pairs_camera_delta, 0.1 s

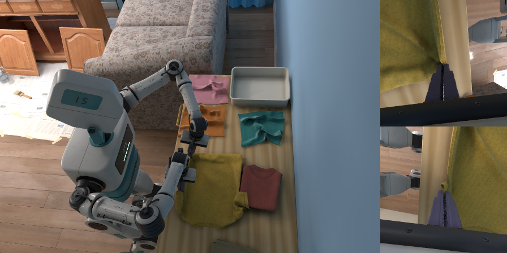R -41 288 1558, 0 59 81, 99 12 -8, 3. L 0 137 1712, -15 56 82, -98 -20 -4, 3. Base. Camera 1493, -11 -60 -79

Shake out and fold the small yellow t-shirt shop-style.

R: position x=+18 y=-4 z=-6 rotation rx=+0.4 ry=-1.8 rz=+1.3 grip=-2 | L: position x=+10 y=-1 z=-3 rotation rx=+0.4 ry=-3.2 rz=+2.4 grip=-2 | base forward=+0 left=+0 turn_left=+0.0
